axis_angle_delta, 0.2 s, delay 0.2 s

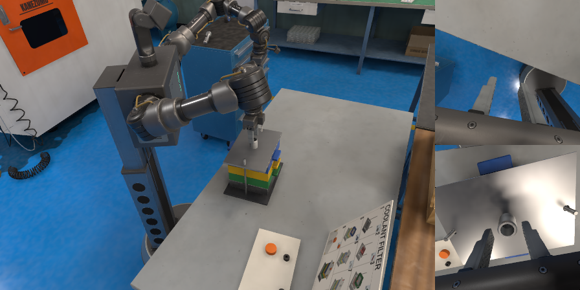R 433 -104 246, 0 0 -100, 38 93 0, 46. L 499 360 277, 0 0 -100, -35 -94 0, 35. Base. Camera 379 -1093 1041, -8 76 -64, 100 2 -9

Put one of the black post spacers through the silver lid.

right position: 2.7 -3.5 1.7; rotation: 0.00 -0.01 1.00 11.3
left position: 0.0 0.0 0.0
